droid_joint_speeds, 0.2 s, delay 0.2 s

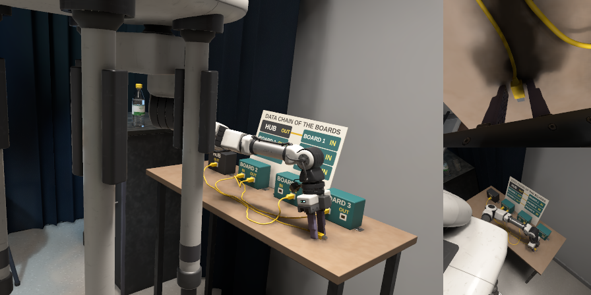R joints -16 70 99 118 -69 -76 4, 504 -355 14, -7 -25 -96, 96 -29 0, 31. Torso joints 663. Camera -561 -591 499, 85 47 -23, 49 -87 7

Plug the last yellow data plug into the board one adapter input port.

[0.00, 0.00, 0.00, 0.00, 0.00, 0.00, 0.00, 1.00, 0.000]
